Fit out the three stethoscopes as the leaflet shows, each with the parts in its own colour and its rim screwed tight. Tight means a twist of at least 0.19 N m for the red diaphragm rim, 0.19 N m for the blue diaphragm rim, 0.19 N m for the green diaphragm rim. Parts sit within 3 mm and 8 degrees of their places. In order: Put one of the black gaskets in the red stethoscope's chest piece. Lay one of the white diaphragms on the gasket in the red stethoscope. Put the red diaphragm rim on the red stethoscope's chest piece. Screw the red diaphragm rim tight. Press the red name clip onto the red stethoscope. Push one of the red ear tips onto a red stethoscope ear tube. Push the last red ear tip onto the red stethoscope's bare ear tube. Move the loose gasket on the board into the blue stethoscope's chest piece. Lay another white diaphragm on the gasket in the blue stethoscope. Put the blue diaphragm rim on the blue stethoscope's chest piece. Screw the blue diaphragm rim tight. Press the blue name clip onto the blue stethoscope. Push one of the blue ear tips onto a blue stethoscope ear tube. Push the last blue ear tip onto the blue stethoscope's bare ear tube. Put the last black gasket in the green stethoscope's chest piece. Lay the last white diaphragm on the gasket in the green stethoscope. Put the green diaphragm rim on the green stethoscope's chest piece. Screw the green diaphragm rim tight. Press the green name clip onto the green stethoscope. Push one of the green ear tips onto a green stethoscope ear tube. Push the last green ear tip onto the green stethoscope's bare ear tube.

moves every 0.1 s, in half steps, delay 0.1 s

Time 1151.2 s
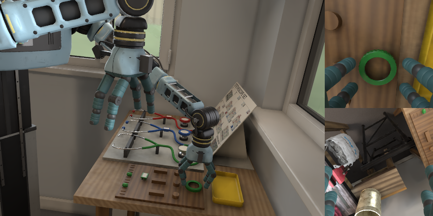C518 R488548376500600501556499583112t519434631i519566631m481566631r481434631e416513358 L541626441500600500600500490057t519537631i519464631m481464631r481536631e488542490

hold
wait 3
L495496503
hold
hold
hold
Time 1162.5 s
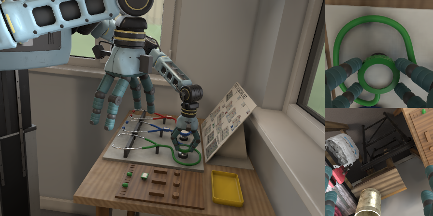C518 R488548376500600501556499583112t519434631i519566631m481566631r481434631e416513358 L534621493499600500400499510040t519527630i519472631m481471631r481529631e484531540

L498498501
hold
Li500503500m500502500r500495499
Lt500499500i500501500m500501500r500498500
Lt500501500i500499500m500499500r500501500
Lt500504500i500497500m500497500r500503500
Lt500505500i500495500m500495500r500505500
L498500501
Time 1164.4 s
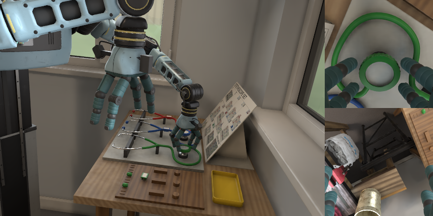C518 R489548376500600501556499583112t519434631i519566631m481566631r481434631e416513358 L535620493499600500413499451053t519534631i519466631m481465631r481534631e484531541

L497498500502354499500
L497498500500354500500
L497498500500354500500
L496498498500354500500
L494500499502354499500
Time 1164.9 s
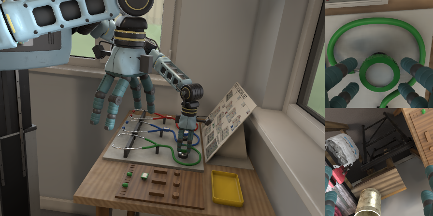C518 R489548376500600501556499583112t519434631i519566631m481566631r481434631e416513358 L535620493499600499493499400053t519534631i519466631m481465631r481534631e483532541

L497498500502354499500
L497498500502354499500
L497498500500354500500
L497498500500354500500
L497498500500354500500
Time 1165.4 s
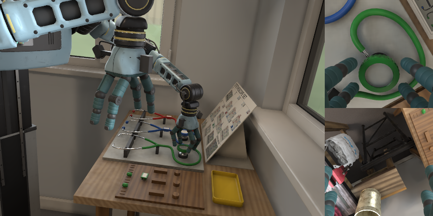C518 R489548376500600501556499583112t519434631i519566631m481566631r481434631e416513358 L536620493500600500579500439053t519534631i519466631m481465631r481534631e483534541

L497498500500354500500
L497498500500354500500
L497498500502354499500
L497498500502354499500
L497498500500354500500
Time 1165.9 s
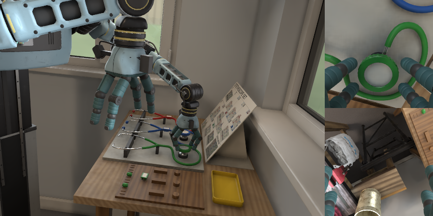C518 R489548376500600501556499583112t519434631i519566631m481566631r481434631e416513358 L535620494500600500595500533053t519534631i519466631m481465631r481534631e482536541

L497498500500354500500
L497500500500354500500
L497500500500360500500
L497504500500386500500
L497510500500418500500
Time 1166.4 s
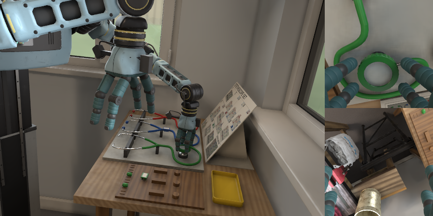C518 R489548376500600501556499583112t519434631i519566631m481566631r481434631e416513358 L535620494500600501525499597053t519534631i519466631m481465631r481534631e481538541

L497510500500454500500
hold
hold
hold
hold
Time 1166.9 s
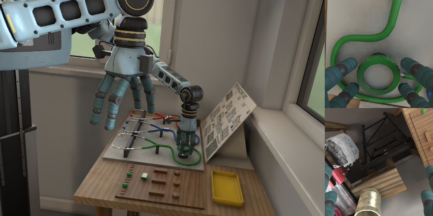C518 R489548376500600501556499583112t519434631i519566631m481566631r481434631e416513358 L535622494500600501489499599053t519534631i519466631m481465631r481534631e480539540

hold
Lt499495500i500505500m500505500r500495500
L496498498
Lt500495500m500505500r500495500
Lt500495500i500505500m500505500r500495500
Lt501500500i500505500m500505500r500495500
